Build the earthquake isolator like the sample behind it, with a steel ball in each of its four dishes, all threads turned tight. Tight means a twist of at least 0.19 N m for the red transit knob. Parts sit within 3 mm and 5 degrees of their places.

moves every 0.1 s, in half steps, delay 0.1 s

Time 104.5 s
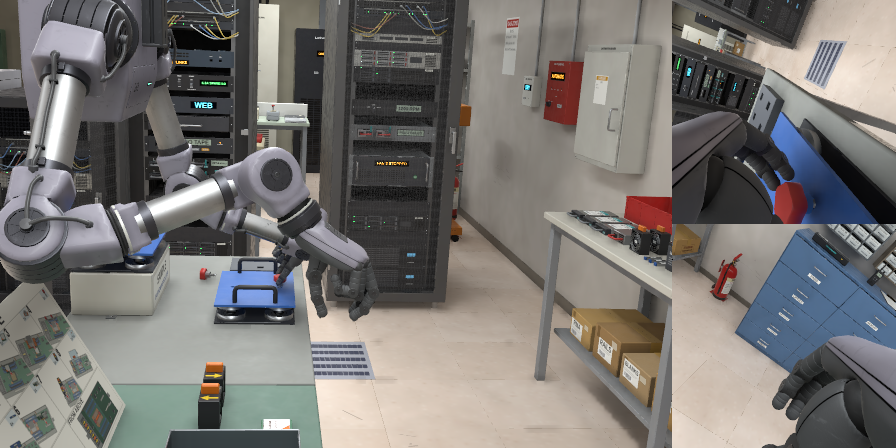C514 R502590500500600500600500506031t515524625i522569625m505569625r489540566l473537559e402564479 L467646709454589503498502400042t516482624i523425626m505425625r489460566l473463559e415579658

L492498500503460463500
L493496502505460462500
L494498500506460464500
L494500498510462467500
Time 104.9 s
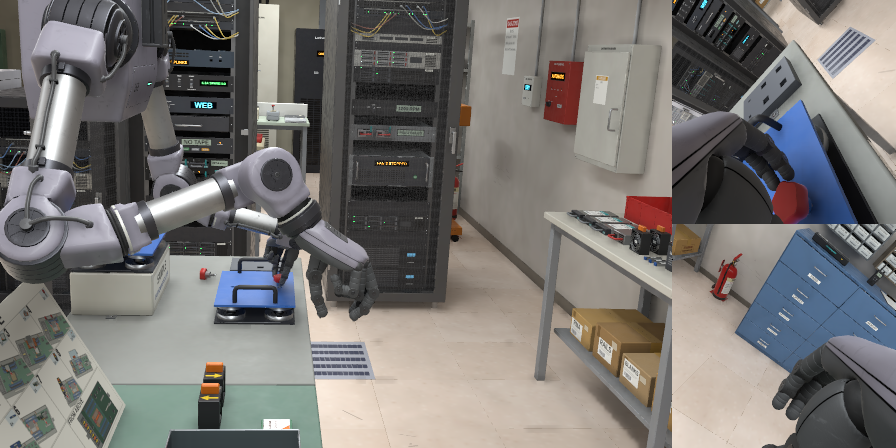C514 R502590500500600500600500506031t515524625i522569625m505569625r489540566l473537559e402564479 L467646709481598495528501404042t516482624i523425626m505425625r489460566l473463559e408580661

L497500497510470474500
L496500499508480481500
L498500499503488489500
hold
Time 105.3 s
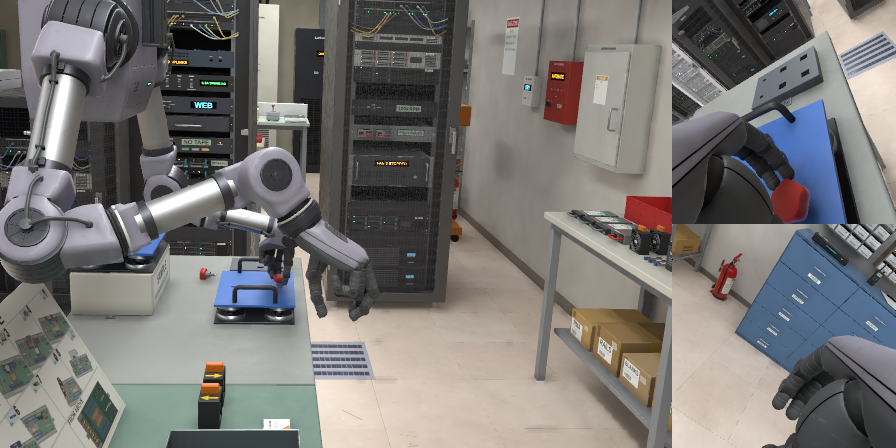C514 R502590500500600500600500506031t515524625i522569625m505569625r489540566l473537559e402564479 L467646709499600499547500412042t516482624i523425626m505425625r489460566l473463559e403580661

hold
L495502509502500501500t499499500i500503499m500502500
L489504516t499500501i500502500m500501500
L478504512t500490499i500506499m500505499r500500499l500500499
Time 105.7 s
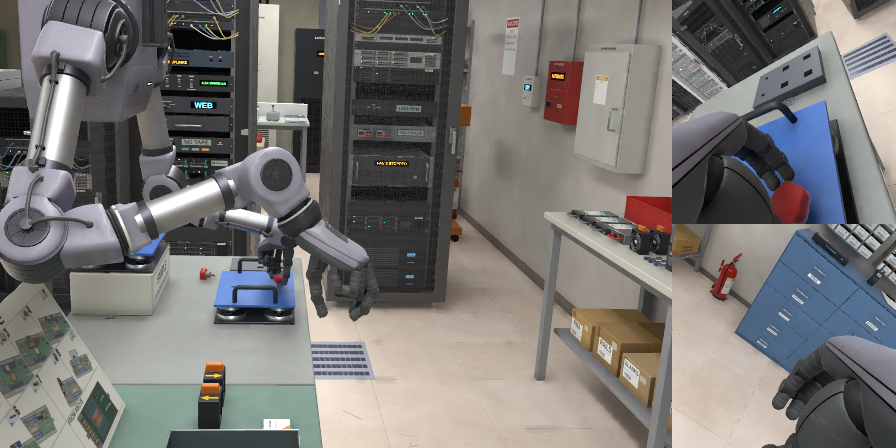C514 R502590500500600500600500506031t515524625i522569625m505569625r489540566l473537559e402564479 L466646710500600500548500412041t515482624i523426625m505426625r489460566l473463559e402580661

L471502508t500500501i500501500m500501500r500499500l500500501
L467502513t500489498i500503499m500503499r500500499l500499500
L469500526t501477495i499508498m500507498r500500497l500499498
L486500533t503465491i499513497m500512496r500500497
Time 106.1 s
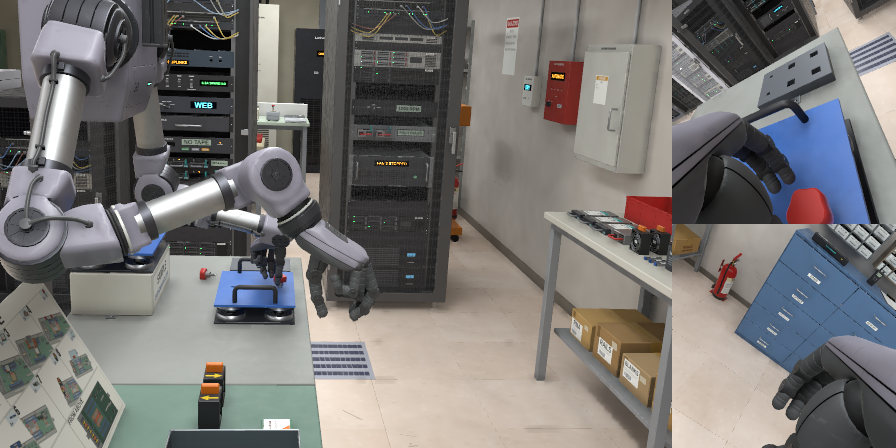C514 R502590499500600500600500506031t515524625i522569625m505569625r489540566l473537559e402564479 L461647712500600500548500412040t513485625i523430625m505429624r489460565l473462559e397580664

L503498540t506470492m500510497r500500497l500500498
L521498534t503513503i501490502m500492502r500500503l500501502
L528500519t499523507i501487503m500489504
L530500503
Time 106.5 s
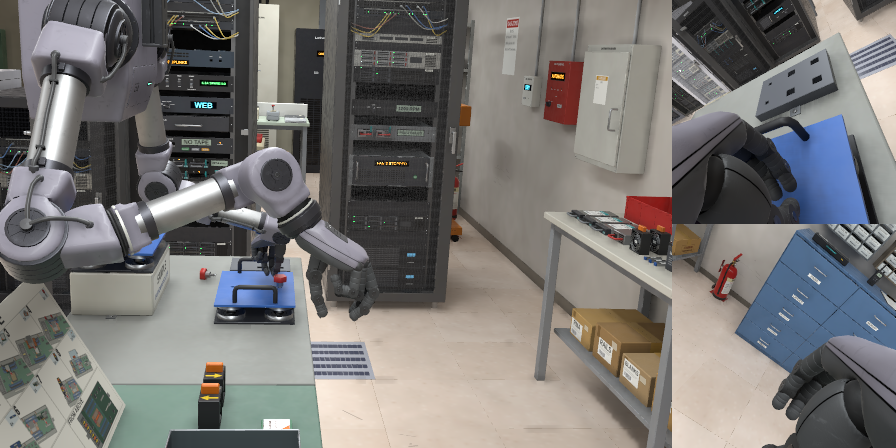C514 R502590500500600500600500506031t515524625i522569625m505569625r489540566l473537559e402564479 L462647719500600500548500412016t516465621i522434624m505433623r489460564l473462558e398579668

L533502487t499514503
L528502471t499514501
L514504460t498515501
L494506457t496516501
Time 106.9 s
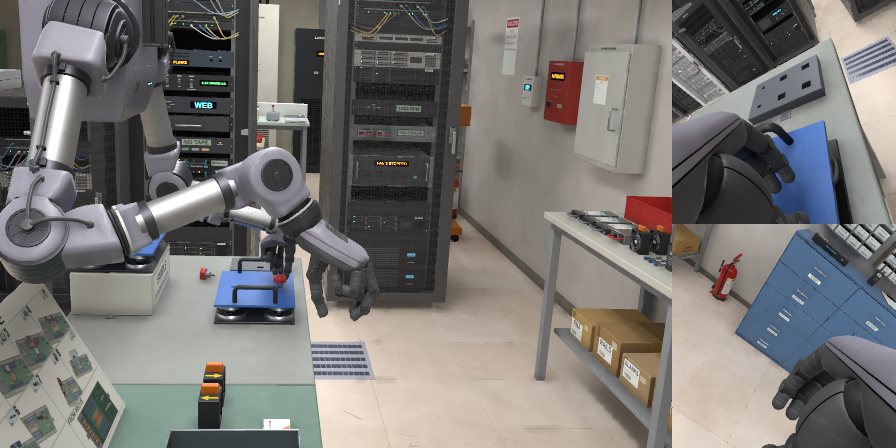C514 R503591500500600500600500506031t515524625i522569625m505569625r489540566l473537559e402564479 L468646717500600500548500412030t519473624i523428625m505428625r489460566l473463559e404579667

L478506462t494512501
L467504478t494507500
L464502494t496501500
L470500510t499496500
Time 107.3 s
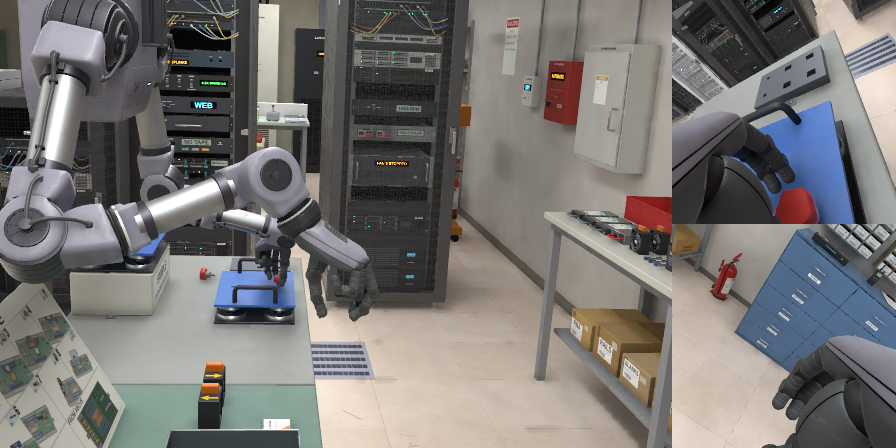C514 R502590500500600500600500506031t515524625i522569625m505569625r489540566l473537559e402564479 L463647711500600500548500412044t513487625i523428625m505428625r489460566l473463559e401580663

L475500522t501492500
L489500530t502491499
L502500536t504488499
L519498533t506487499
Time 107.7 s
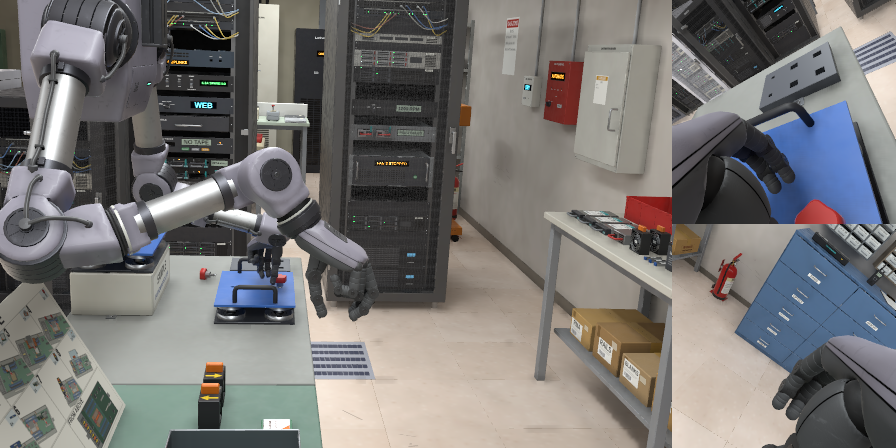C514 R502590499500600500600500506031t515524625i522569625m505569625r489540566l473537559e402564479 L459647715500600500548500412043t509486624i523428625m505428625r489460566l473463559e396580666

L534496527t510488500
L545496509
L545498490t510502501
L529504471t506507502
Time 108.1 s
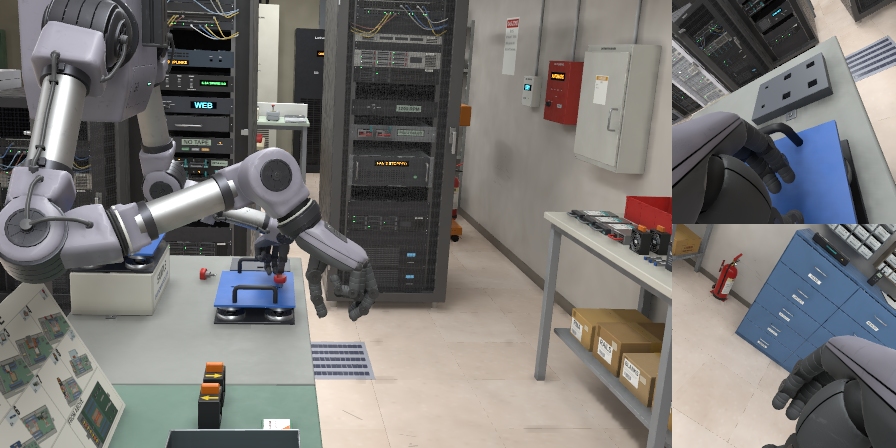C514 R502591500500600500600500506031t515524625i522569625m505569625r489540566l473537559e402564479 L465646719500600500547500412024t517467623i523428625m505428625r489460566l473463559e401579668

L515504465t502510502
L499504462t498512502
L484504464t496512501
L468504476t496511501
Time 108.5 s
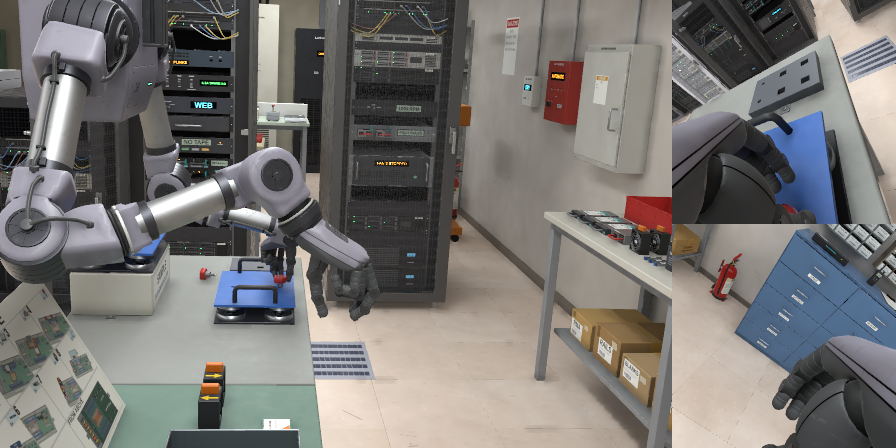C514 R503590500500600500600500506031t515524625i522569625m505569625r489540566l473537559e402564479 L468646713501600500548500412032t524475624i523428625m505428625r489460566l473463559e404580664

L459506490t494506500
L462506507t494501500
L470504522t493495500
L484500533t492490500
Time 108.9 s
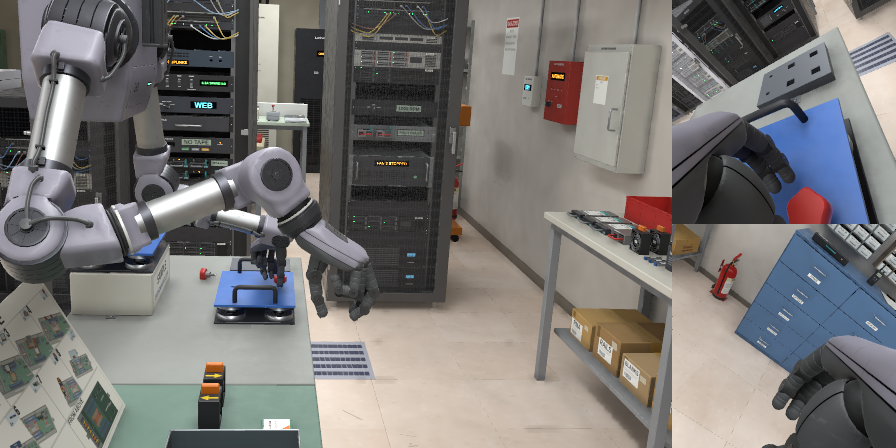C514 R503590499500600500600500506031t515524625i522569625m505569625r489540566l473537559e402564479 L461647712501600500548500412048t518491625i523428625m505428625r489460566l473463559e397580663

L497500539t495485499
L517500534t501483499
L532498524t507484499
L543498509t508489500
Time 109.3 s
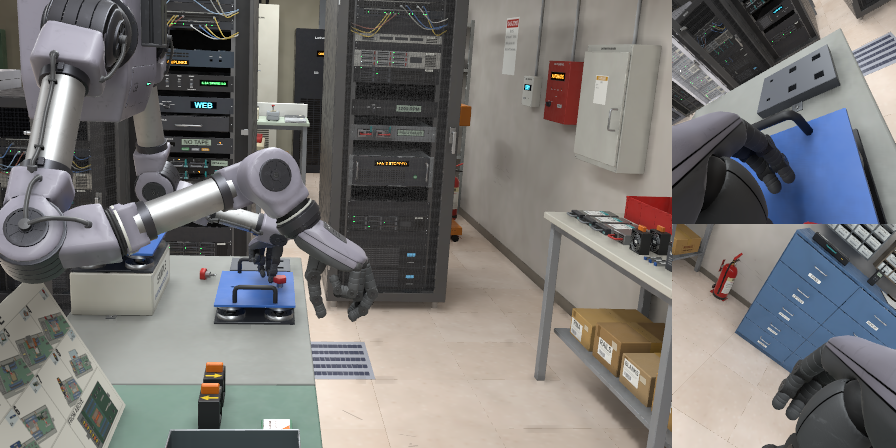C514 R502591500500600500600500507031t515524625i522569625m505569625r489540566l473537559e402564479 L460648718499600500547500412034t504477623i523428625m505428625r489460566l473463559e397579668

L545498490t508498501
L533502472t507506502
L515504463t506512503
L497506460t503517504
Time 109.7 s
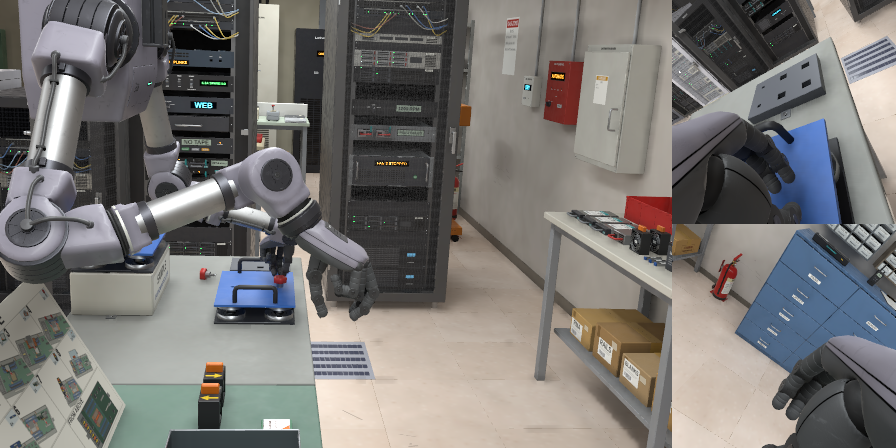C514 R503591500500600500600500506031t515524625i522569625m505569625r489540566l473537559e402564479 L467646717500600501548500412019t518462621i523428625m505428625r489460566l473463559e404579667

L482508461t498520503
L469508472t495519503
L457508485t493515501
L459508504t493506500
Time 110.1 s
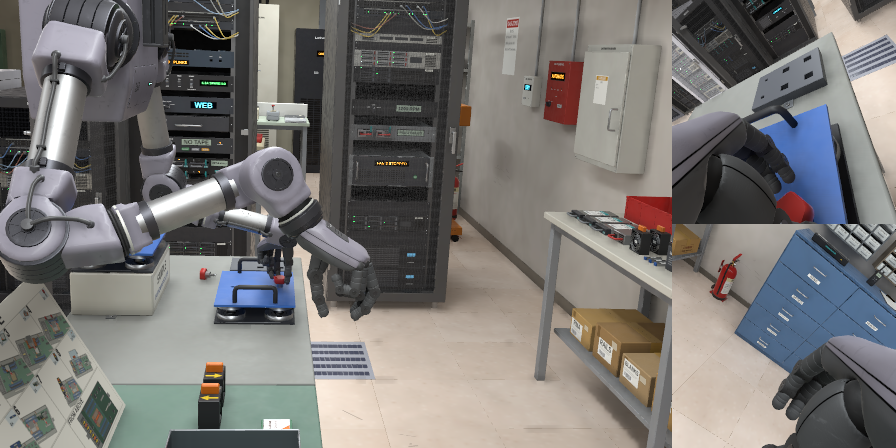C514 R503590500500600500600500506031t515524625i522569625m505569625r489540566l473537559e402564479 L465647711501600500548500412043t522486625i523428625m505428625r489460566l473463559e401580663

L472502523t493498500
L488500532t493492500
L497500537t495487499
L515500534t501483499
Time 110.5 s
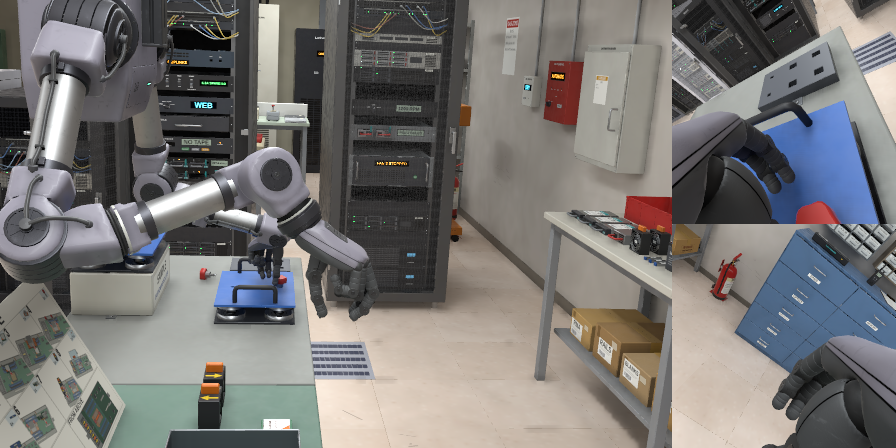C514 R502590499500600500600500506031t515524625i522569625m505569625r489540566l473537559e402564479 L459648715500600500548500412051t509494624i523428625m505428625r489460566l473463559e396580666

L529498528t507482500
L542496513t510483500
L549496496t517488501
L541500475t514500501
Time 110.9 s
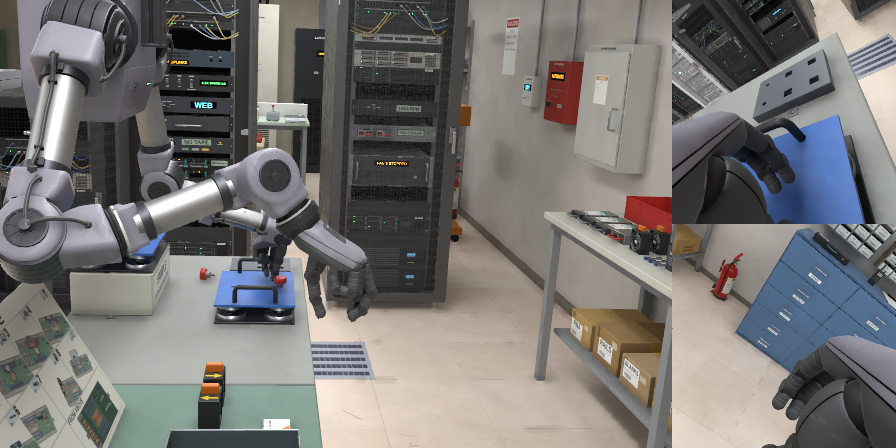C514 R502591500500600500600500507031t515524625i522569625m505569625r489540566l473537559e402564479 L463647719500600500547501412024t508467622i523428625m505428625r489460566l473463559e400579668

L520504462t509508502
L497506461t503513503
L486506462t498516503
L489502466t496516503
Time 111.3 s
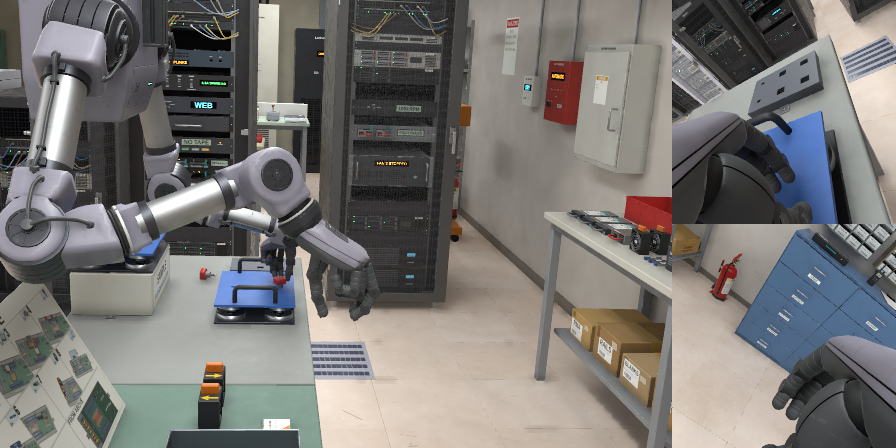C514 R503590500500600500600500506031t515524625i522569625m505569625r489540566l473537559e402564479 L468647714501600501548500412025t526468622i523428625m505428625r489460566l473463559e404580664

L495502469t490514502
L499500481t490508501
Lt495500500
Lt498496499
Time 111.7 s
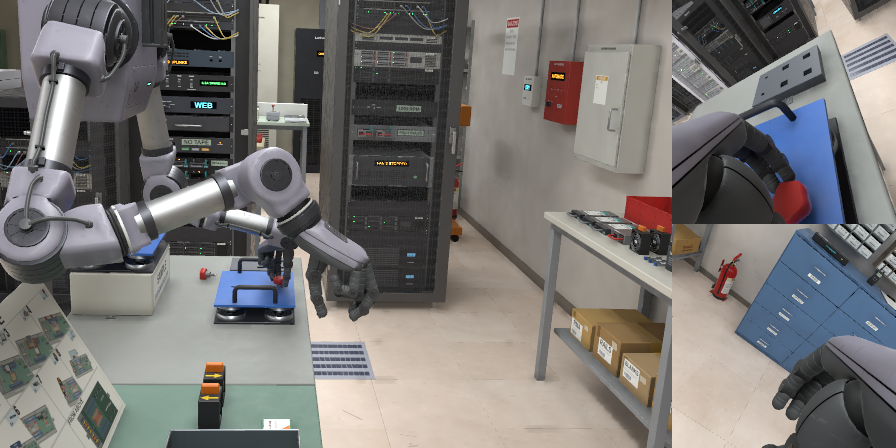C514 R502590500500600500600500506031t515524625i522569625m505569625r489540566l473537559e402564479 L467647709500600500548500412041t516484625i523428625m505428625r489460566l473463559e403580661

L500502500t500495499
Li500501500m500502500
Lt500495500i500505500m500505500
Lt500492500i499508500m500508500
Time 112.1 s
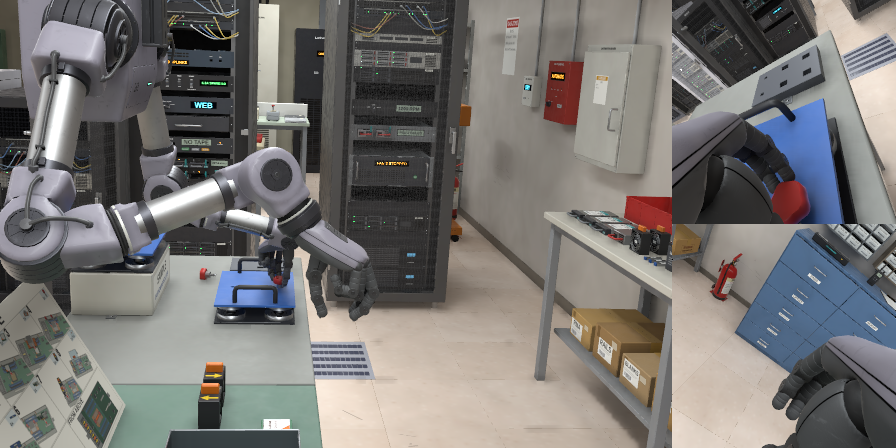C514 R502590500500600500600500506031t515524625i522569625m505569625r489540566l473537559e402564479 L467647709500600500548500412035t515479624i523428625m505429625r489460566l473463559e403580661

Lt500490500i500499500m500502500
Lt500492498i500505499m500504498r500500499
Lt502477492i499513496m500512494r500500497l500500498
Lt504465485i498522493m500520491
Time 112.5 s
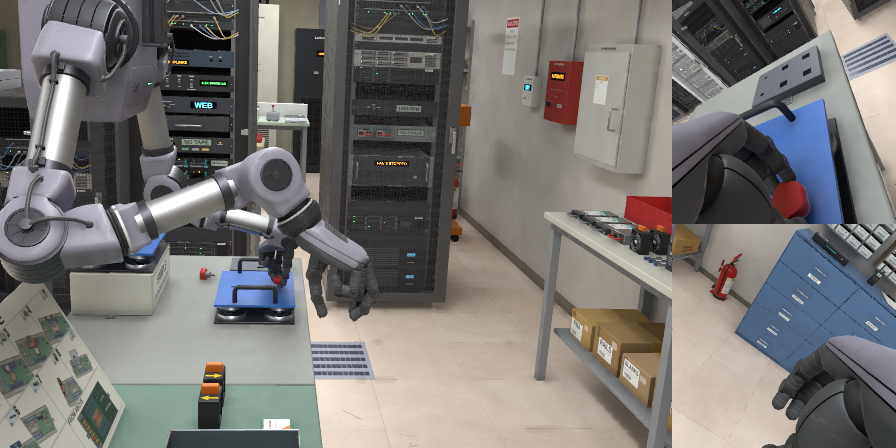C514 R502590500500600500600500506031t515524625i522569625m505569625r489540566l473537559e402564479 L467647709500600500548500412027t515473624i523430625m505432625r489460565l473463559e403580661

Lt504464484m500520491r500500497l500500497
L500498500500506500500t505463483i498523492m500521491r500500497
L501498498500530500500l500500498
L500500500500558500500r500500497l500500498
L500500500500584500500m500521491l500500498
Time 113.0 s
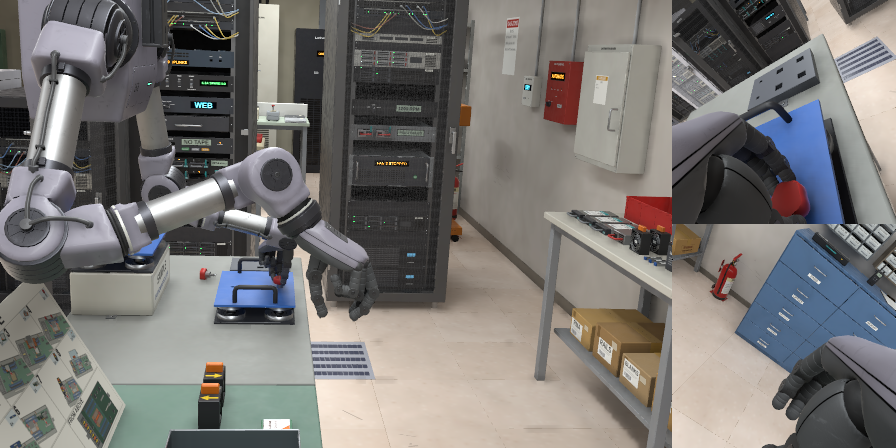C514 R502590500500600500600500506031t515524625i522569625m505569625r489540566l473537559e402564479 L467647709500600500539500408025t516472624i522431625m505432625r489460561l473463556e400581660

L502500501501598498500r500499497l500499498
L502500499501604498500
L505498497499606498500t499463483r500499498l500499498
L507498496499606498500t494464484i498524492m500518492r500499498
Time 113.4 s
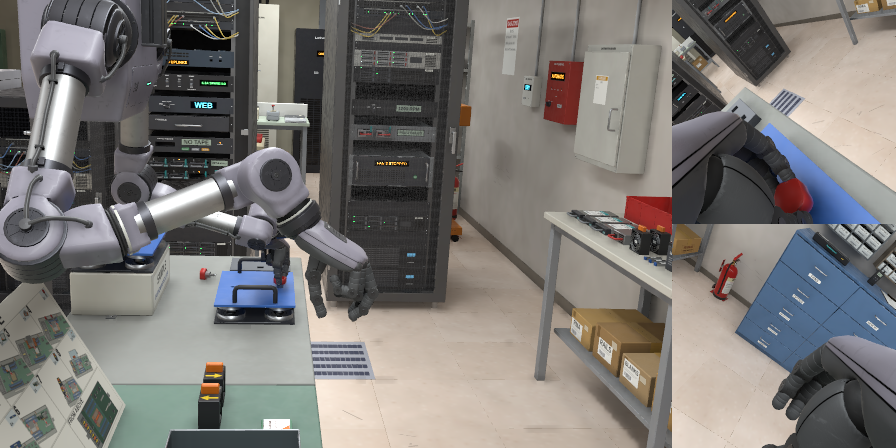C514 R502591500500600500600500507031t515524625i522569625m505569625r489540566l473537559e402564479 L466647709499600501473500404024t523472624i523430625m505435625r488459558l473462553e382579664

L511498493499606498500t488464484i498525492r500499499l500499499
L514498489497596497500t482465484m500513493r500499499l500499499
L515496486497584497500t476467484m500509494l500499499
L514496481497572497500t483470486i498524492m500509493l500499499
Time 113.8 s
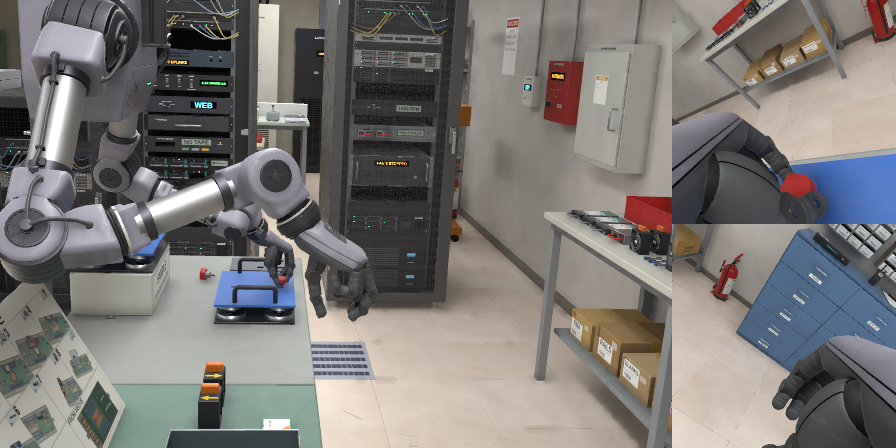C514 R502591501499600500600500507031t515524625i522569625m505569625r489540566l473537559e402564479 L465648711498600502416499446015t540466621i523429626m505443623r488458556l472461552e371572677

L514494481495560496500
L513494479495548496500t483472488i498525492m500506495
L511494476494538498500t482474489i498524492
L511492476494528498500t481476491i498524493m500502498
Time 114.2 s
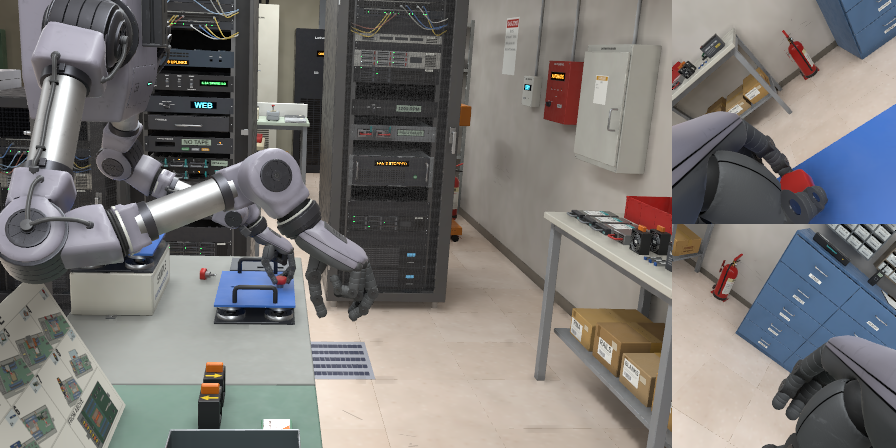C514 R502591501500600500600500506031t515524625i522569625m505569625r489540566l473537559e402564479 L465648712499600503401500485010t541463620i523428626m505449621r488457556l472460551e370567687

L509492476494522498500t480479492i498523493m500500498
Lt479482494i498521494m500498499
Lt478486496i498520495m500496500
Lt478488497i498519495m500495500
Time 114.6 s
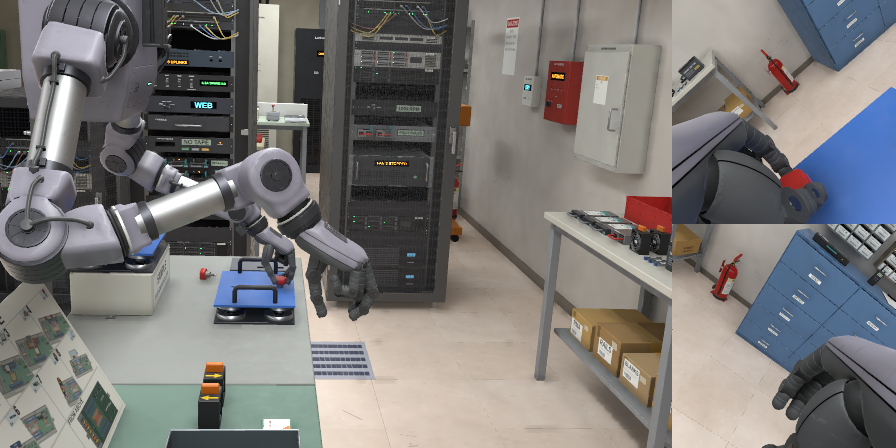C514 R502591500500600500600500506031t515524625i522569625m505569625r489540566l473537559e402564479 L466648711500600502400500498007t542461619i523427626m505450621r488457556l472460551e371565690

Lt477489497i499518495m500495500
L504492487496504501500t477490498i499518496m500494501
Lt492495499i499509498m500497500
Lt500501500i500501500m500501500
Li500501500m500499500
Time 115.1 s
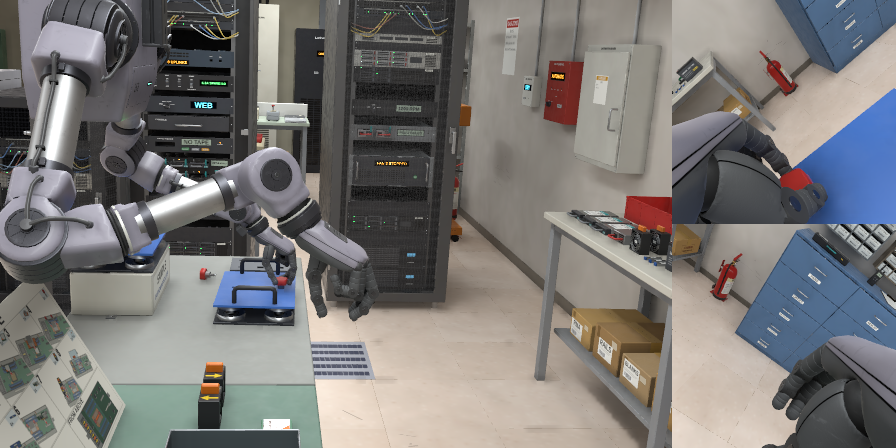C514 R502591500500600500600500506031t515524625i522569625m505569625r489540566l473537559e402564479 L466648710500600502400500498009t542462619i523426626m505449621r488457556l472460551e371565689

L504494487i500501500
Lt499501500i500500499m500498499
Lt498502501m500497500r500500501
Lt494509503i500498499m500489501r500501503l500501502
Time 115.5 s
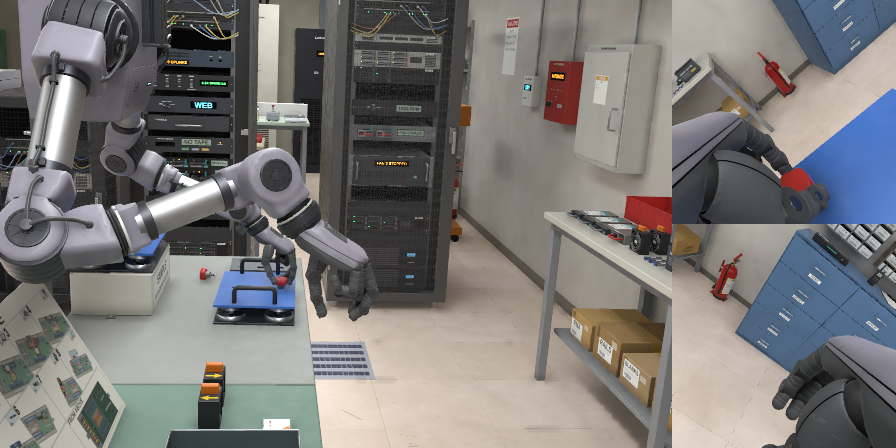C514 R502591500500600500600500506031t515524625i522569625m505569625r489540566l473537559e402564479 L466648710500600502400500500012t543463619i523424626m505449622r488457556l472460551e371565690

Lt480517505i500495500m500479503r500501505l500501504
Lt483518504i501493500m500471503r500501505l500501504
Lt485511502i501494500m500469503r500501505l500501505
Lt490504501i500499500m500471502r500501505l500501504
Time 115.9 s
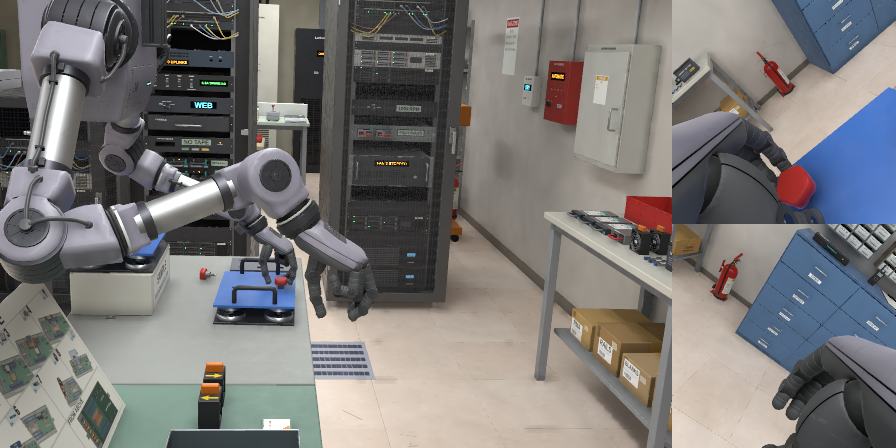C514 R502591500500600500600500506031t515524625i522569625m505569625r489540566l473537559e402564479 L465647710500600501400500500036t527479624i524418626m505438622r488458560l473461554e371564690

Lt492501500i500502500m500497501r500501504l500501504
Li500504500m500508501
L501500498i500504500m500510501
L501500496i500503500m500506500
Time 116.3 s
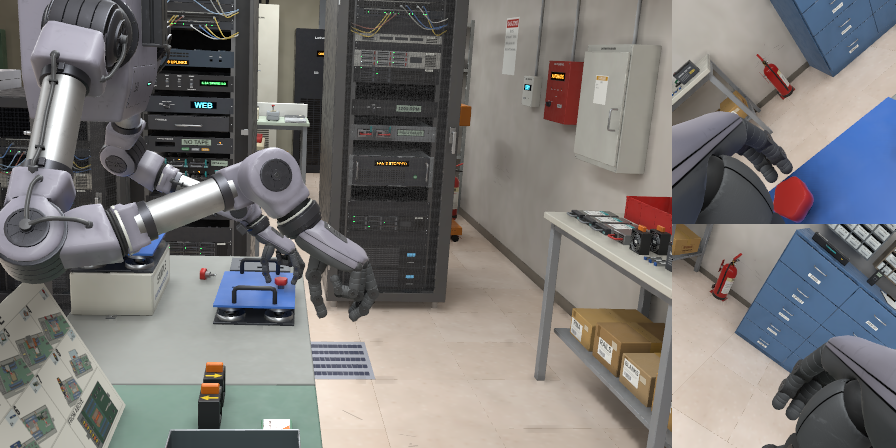C514 R502591500500600500600500506031t515524625i522569625m505569625r489540566l473537559e402564479 L467647708500600500400500500050t516483625i524418626m505418625r489460566l473462559e371565690

L502500494i500503500
Li500503500
L501500496i500503500
hold
